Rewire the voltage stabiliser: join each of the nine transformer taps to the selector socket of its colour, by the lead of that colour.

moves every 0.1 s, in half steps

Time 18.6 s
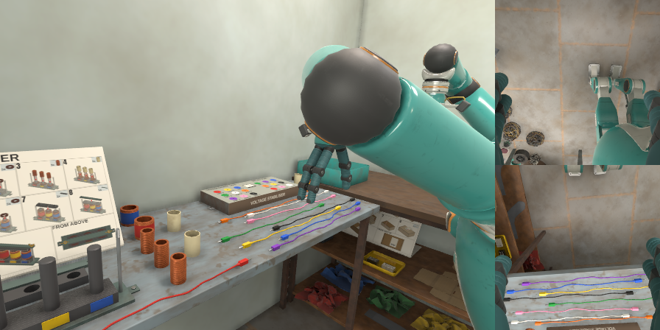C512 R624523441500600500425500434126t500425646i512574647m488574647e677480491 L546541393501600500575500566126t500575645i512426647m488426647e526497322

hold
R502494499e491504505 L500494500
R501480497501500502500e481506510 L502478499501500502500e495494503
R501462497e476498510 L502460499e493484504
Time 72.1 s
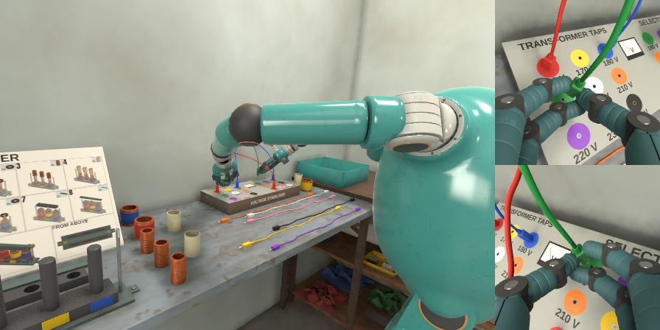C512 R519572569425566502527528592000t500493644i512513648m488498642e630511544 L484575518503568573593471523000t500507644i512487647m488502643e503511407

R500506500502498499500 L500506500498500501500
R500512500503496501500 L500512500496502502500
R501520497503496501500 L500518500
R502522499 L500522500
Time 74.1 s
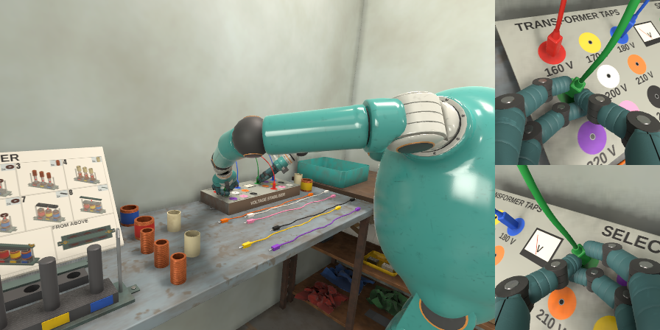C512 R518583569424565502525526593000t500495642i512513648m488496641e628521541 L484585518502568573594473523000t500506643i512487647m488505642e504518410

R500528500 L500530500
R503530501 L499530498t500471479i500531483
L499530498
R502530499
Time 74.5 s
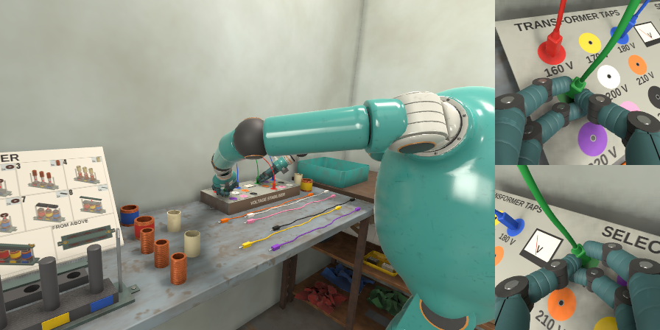C512 R519583569423564503525526593000t500495642i512513648m488496641e628521541 L484585518502568573594473523000t500505642i512487647m488505642e504519410

L499530498
hold
hold
R503520501 L499520498e497496504
R503512501 L499512498e496490502
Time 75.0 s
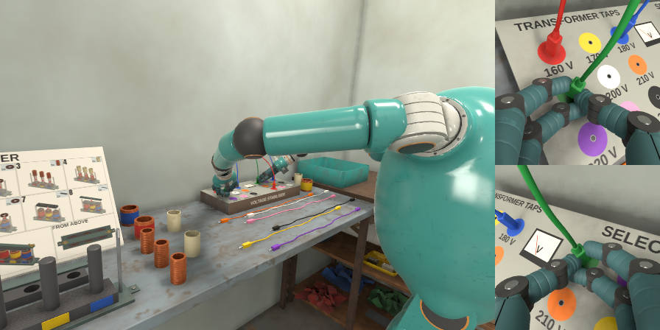C512 R519583569423564502525526593000t500495642i512513648m488496641e628521542 L484585518502568573594473523000t500505642i512487647m488505642e504518410

R503506501 L499506498e497490499
R503500501 L499500498e499492498
R503498501 L499498498e502494499
R503496501 L499496498e504494498
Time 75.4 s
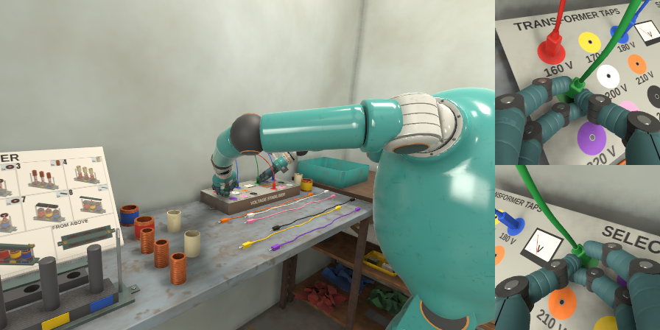C512 R519582569424565502525526593000t500495642i512513648m488496641e629519543 L484585518503569572594473523000t500505642i512487647m488505642e503516410

R503496501 L499496498
L499496498
hold
R502496499
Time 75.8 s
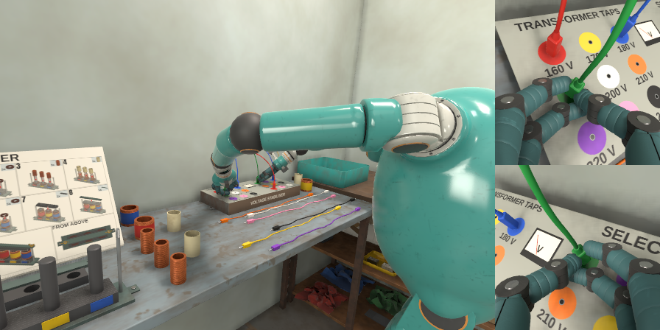C512 R519582569425566501525526593000t500495642i512514648m488496641e629519543 L484585518503570572594473523000t500505642i512487647m488505642e503515410

hold
hold
hold
hold
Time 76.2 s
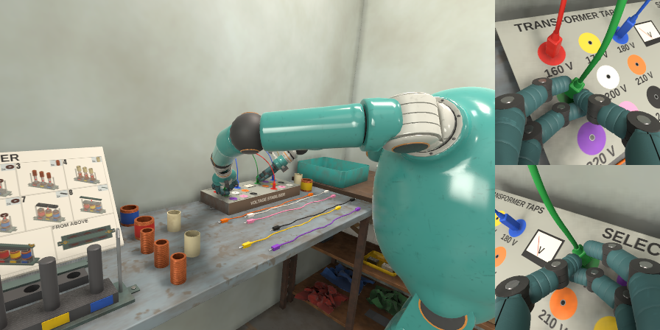C512 R518582569425566502525526593000t500496642i512514648m488496641e629518543 L484584518503570572594473523000t500505642i512486647m488505642e503515410

hold
hold
hold
hold
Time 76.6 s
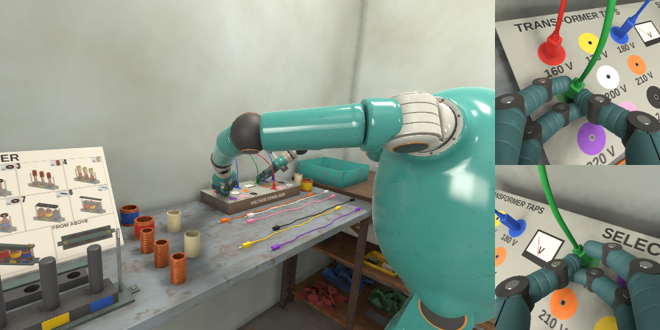C512 R518582569425566502525526593000t500496642i512514648m488496641e629518543 L484584518503570572594473523000t500505642i512486647m488505642e504515410

hold
Lt500472481i500533482
hold
hold
R504514498 L501510497
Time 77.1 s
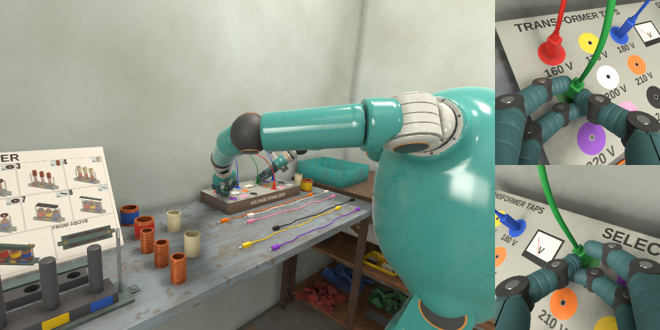C512 R518582569425566502525526593000t500496642i512514648m488496641e629519543 L484584518503570572594473523000t500505642i512486648m488505642e504515410

R504524498t500522486i500473486m500489493 L501520497t500478486i500526487m500512492
Rt500508496i500490497m500496498 Lt500492496i500509497m500504498
R504518498t500499500i500501500m500501500 L501514497t500501500i500499500m500499500
R502512499t500498500i500502500m500502500 L501508497t500502500i500498500m500498500
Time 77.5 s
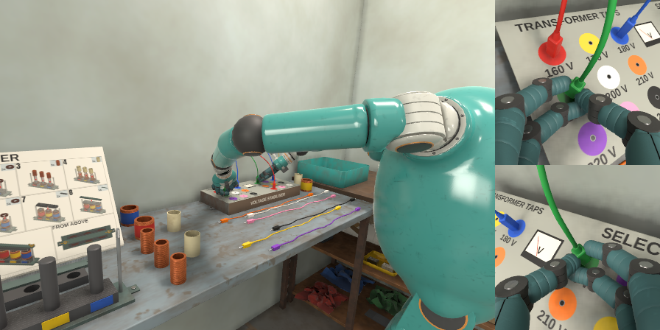C512 R519582569424565502525526593000t500494643i512514649m488497642e629520542 L484585518502569573594473523000t500507643i512486648m488503642e504517410

R502508499t500498500i500504500m500503500 L501504497t500502500i500496500m500498500
R501500497t500497500i500504500m500504500 L500498500t500503500i500496500m500497500
R504494498t500494501i500504499m500513503 L501492497t500505501i500496499m500486503
R511484499t500493502i500501499m500515505 L502482490t500507502i500500499m500484504
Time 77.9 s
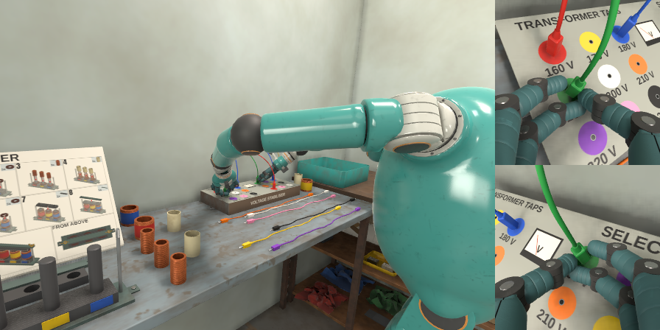C512 R519582569424566502525526593003t500490643i512519648m488501642e629519543 L484585518503569572594473523003t500510643i512481648m488500642e504516410

R518472500t500494502i500499498m500514504e520462517 L501470481t500506502m500485504
R524456499505496493500t500496502i500498499m500509503 L499456478493504504500t500505501
R528448497509490484500t500497501 L500450475484508508500t500503501i500502500m500495501
R528452497513486477500 L502454478477512512500
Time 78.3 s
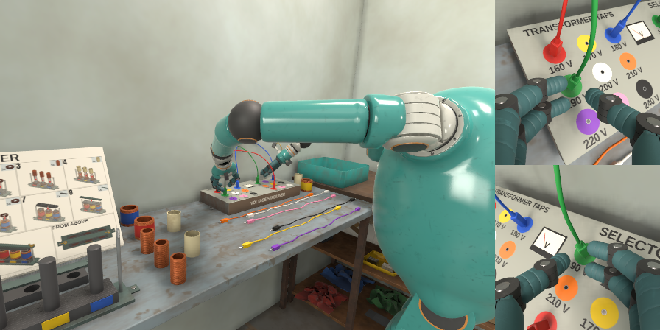C512 R524574569428569502523521595015t500484645i512517647m488515646e633508546 L484576514502573568595477521016t500517645i512482647m488485646e502507406

R526462498516486471500i500499500 L502462483473512514500
R524466499518484470500m500501500 L501466486472512515500
R524466499517484473500 L501470486470512516500
R526474498517484473500 L503476485470512516500
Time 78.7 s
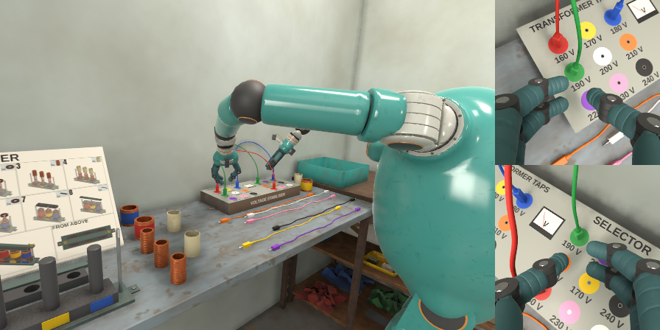C512 R530566568443582504515505599016t500483645i512517647m488516646e631497545 L484569510499586552598492516017t500518645i512484647m488484646e503497410

R528476497518486470500 L503478485473512517500
R527480495516486471500e483458484 L503482485473514514500
R528484494517484473500 L503486485472514515500e515468533
R531488495516484471500 L504488486472512515500
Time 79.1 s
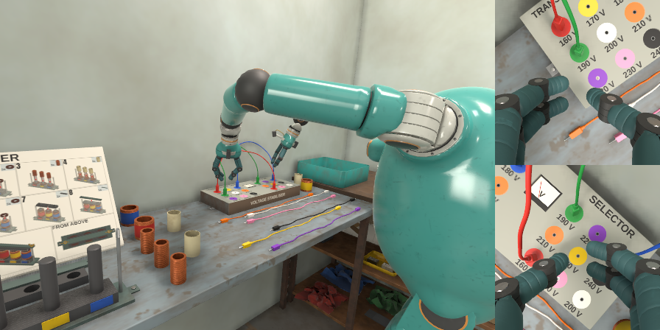C512 R536563567461591510503490599016t500483645i512517647m488516646e628488542 L485566505493594533600505506017t500518645i512484647m488484646e505490416

R532488497518484470500 L506488486473512517500
R534496496517486473500 L507498483472512515500
R533496494517484473500 L504500482472512515500
R536498495517484473500 L505500484472512515500
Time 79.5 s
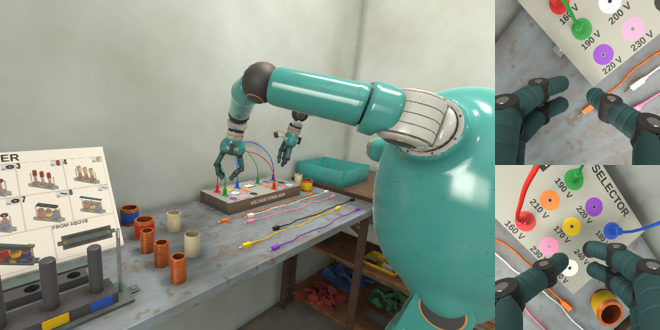C512 R543561567476595518490479597016t500483645i512517647m488516646e626483539 L486565502485597517599516496017t500518645i512484647m488484646e509486422

R536502492518486470500 L507504483473512517500
R537506494518486470500 L507508483473514517500
R539508493517484473500 L506510481472514515500
R540514495517484473500e488482486 L505514479472512515500
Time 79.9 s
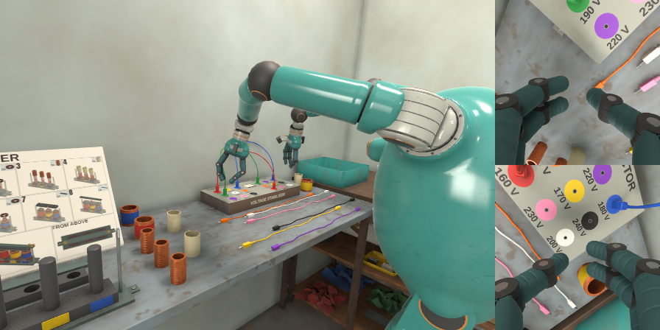C512 R553562566496595530471470591016t500483645i512517647m488516646e624479537 L486566497473596497594526480017t500518645i512484647m488484646e512485429

R542516494517486473500 L508518480472512515500
R541522492518484470500 L507524478472512515500
R541524492518484470500 L506522481473512517500
R543530491517486473500 L508528480473512517500
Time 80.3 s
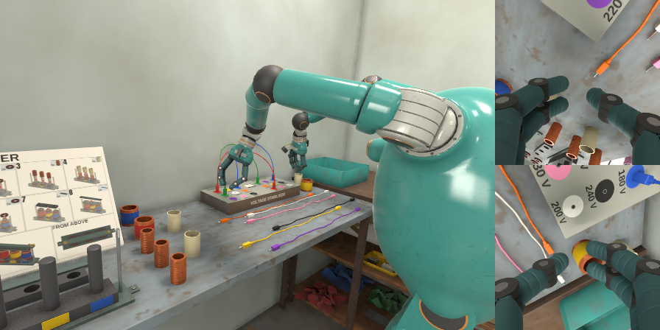C512 R562567565511589543454466582016t500483645i512517647m488516646e620477534 L488571492461590481589531466017t500518645i512484647m488484646e515486436

R544536493517486473500 L508534480472514515500
R542542494517484473500e485526497 L508540480472512515500
R541548492517484473500e483536498 L508544480473512517500
R535554493515488476500e482548500 L507548483476512515500
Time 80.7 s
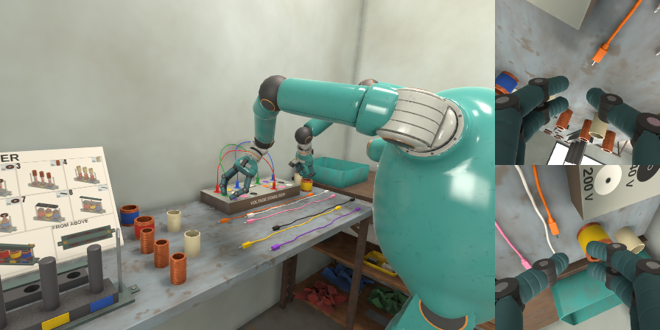C512 R572575563522579556439467571016t500483645i512517647m488516646e616482532 L489579487448579467581532451017t500518645i512484647m488484646e520492443

R524554494512490480500e482552500 L505546488481508510500
R516550496507494487500 L502542492488504507500
R506534499 L501528497496502502500
R503516501 L499512498
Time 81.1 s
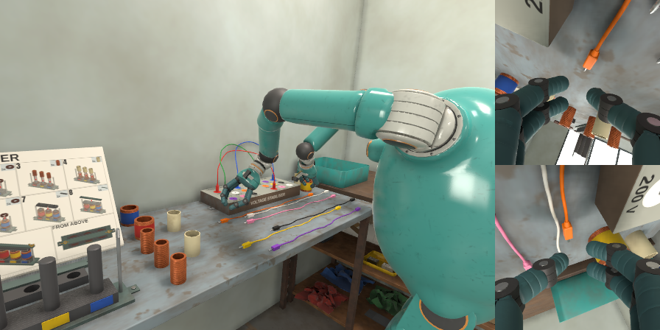C512 R575585563527574562432469567016t500483645i512517647m488516646e614491532 L489587486443573462577532444017t500518645i512484647m488484646e523499448

R502506499500500500500
hold
hold
R500498500493506499500 L497510499
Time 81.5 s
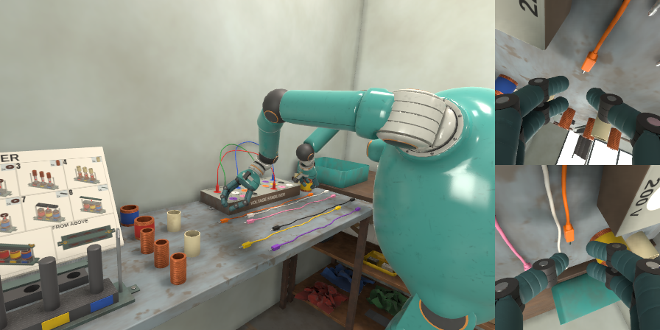C512 R576586563527574562432469566016t500483645i512517647m488516646e613491532 L489588485443573462577531444017t500518645i512484647m488484646e523499447

R501496502487514500500 L495518496
R502494508479520502500 L494530494500498500500
R504494512473524501500 L495538496
R506494511473526501500 L498538496
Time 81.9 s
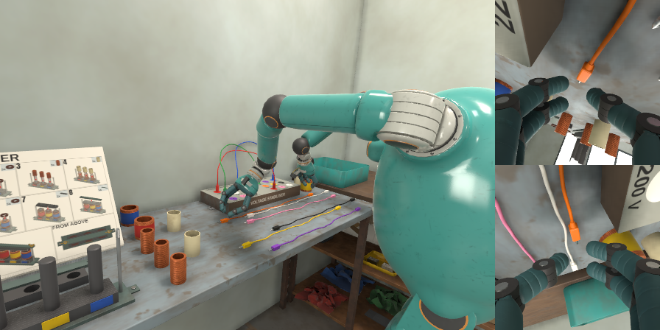C512 R576585564534582547442479579016t500483645i512516647m488516646e616493535 L488593484444573462578531445017t500518645i512484647m488484646e523504448

R507496512473528501500 L499532498
R507500514473528501500 L499522498
R510506515473526501500 L500514500t500496500i500505500m500504500
R511518517478520501500 L500510500t500496500
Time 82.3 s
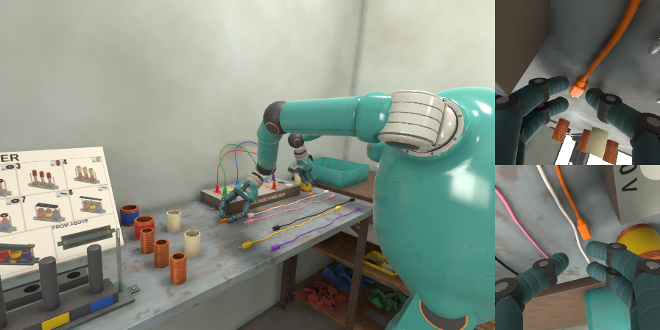C512 R578585566541589522459496591016t500483645i512516647m488516646e619499538 L488598484443573462578531445015t500516645i512484647m488484646e524508448

R513532520484514499500 L498510501i500506499m500505500
R510544515493508499500 Lt500497501i500506500m500505500
R505546509 Lt500503501i500501500m500505500
R500536504 Lm500505500
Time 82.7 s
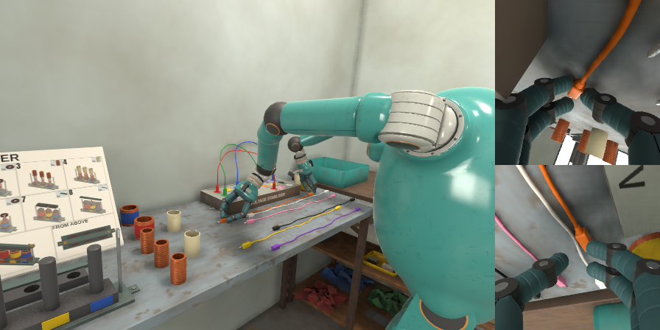C512 R580593569542590512466503594016t500483645i512517647m488516646e618508537 L488598484443573462578531445006t500511645i512488647m488490647e524508449

R501524502 L498506501m500505500
R504510495 Lt500502501i500502499m500502500
R510506488e508484507 Lt500488495i500512495m500509495
R514504484m500501501e512480510 Lt500475487i500523489m500518489
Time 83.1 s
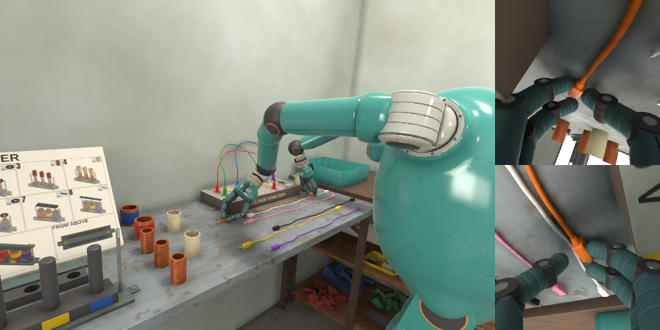C512 R581596568542590513466503594016t500483645i512517647m488515645e619509537 L488598484443573462578531445003t500511644i512488647m488495646e524508448

R512502485e515482510 Lt500468478i500530483m500525484
R509490491502498499500m500503502e511478508 Lt500471480i500531483m500519488
R502476495506496499500 Lt500472481m500516490
R494466497517494498500 L500504500t500474482i500532482
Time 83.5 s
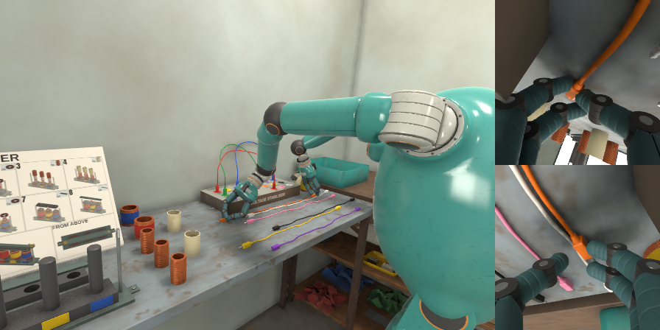C512 R583595565542590514465502594017t500483645i512517647m488516647e620504539 L488598484443573462577532445000t500507642i512488647m488504641e524508448

R490468494527492495500 Lt500474483
R487476489531490495500m500499500 Lm500514491
R487482489533490494500
R485486488531492495500
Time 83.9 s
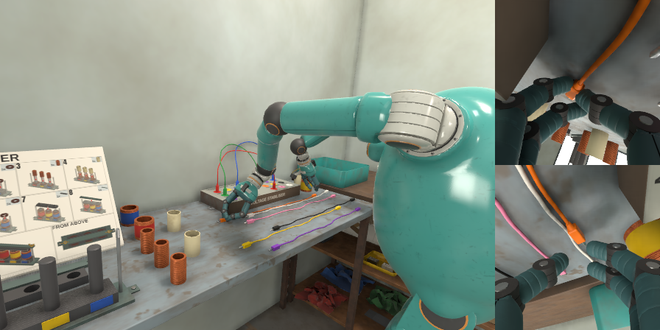C512 R581588564543582537458482589017t500483645i512517647m488517647e616498536 L488598484443573462577532445000t500507642i512488647m488504641e524508448

R482488487527492495500
R483492489520494496500
R486494491514496497500
hold
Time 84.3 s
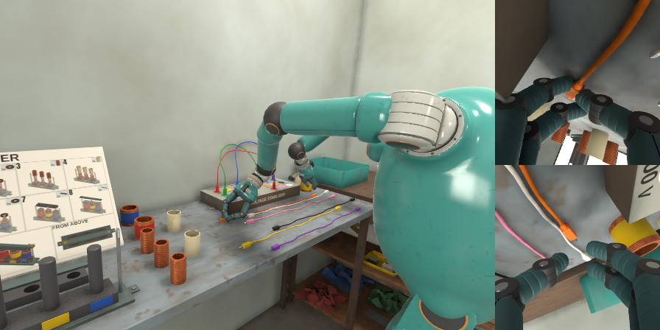C512 R578586562544574552454469583017t500483645i512517647m488516647e611497531 L488598484443573462577532445000t500507642i512488647m488504641e524508448

R497500499502498499500
hold
hold
R493504490
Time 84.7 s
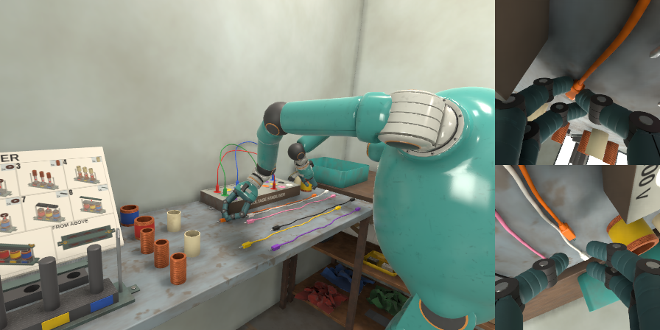C512 R578586562543573553453469582017t500483645i512517647m488516647e611497530 L488598484443573462577532445000t500507642i512488647m488504641e524508448

R485506481e484504483
R476512472500502500500
R471516466
R471526463 Li500533481
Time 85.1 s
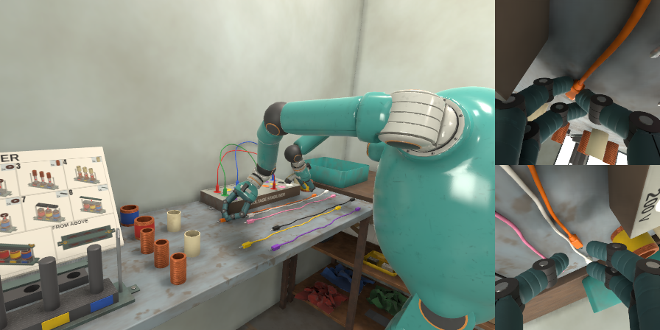C512 R573588556544573552454469583017t500483645i512517647m488516647e606500526 L488598484443573462577532445000t500507642i512488647m488504641e524508448

R474528468500502500500
R482532478
R488534486
R493526495
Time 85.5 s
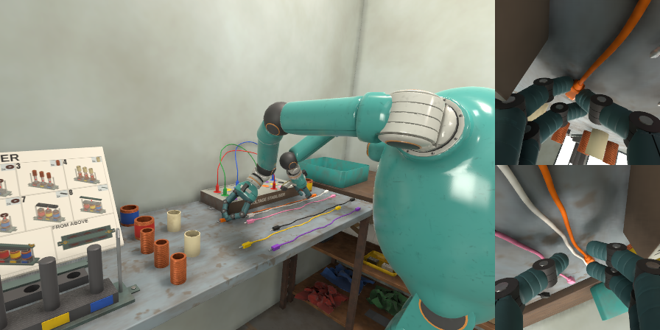C512 R569595551544573552454469583017t500483645i512517647m488516647e603508521 L488598484443573462577532445000t500507642i512488647m488504641e524508448

R498516501
R510508510
R519504519
R526502527 Lt500475484
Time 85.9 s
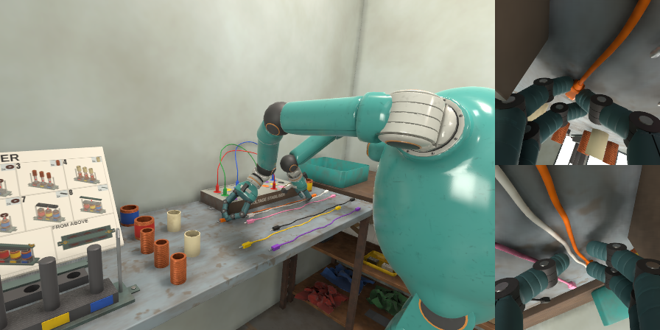C512 R571597553544573552454469583016t500484645i512517647m488516647e604509522 L488598484443573462577532445000t500507642i512488647m488504641e524508448

R528502532e517486523
R531502533t500498501e517484523
R531502533e519486524
R535502536
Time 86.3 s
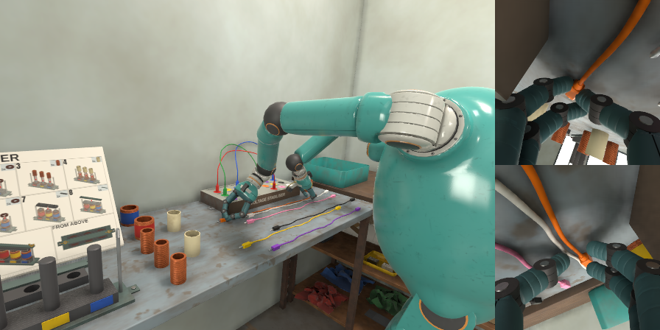C512 R577597559544573552454469583015t500484645i512517647m488516647e608506527 L488598484443573462577532445000t500507642i512488647m488504641e524508448

R533504537t500502501i500495500m500495500
R522506525t500504501i500494500m500494500
Rt500504501i500494500m500494500
R501504502t500504500i500494499m500494499 Li500534480
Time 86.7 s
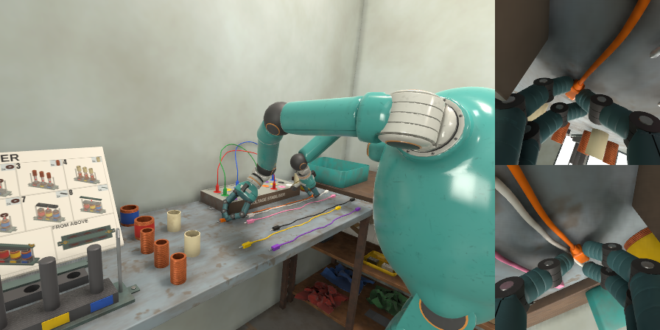C512 R582597564544573552454469583007t500488645i512513647m488511647e611504531 L488598484443573462577532445000t500507642i512488647m488504641e524508448

Rt500499500i500499499m500494499
R499502503m500494500
Rm500495500
Rm500495500
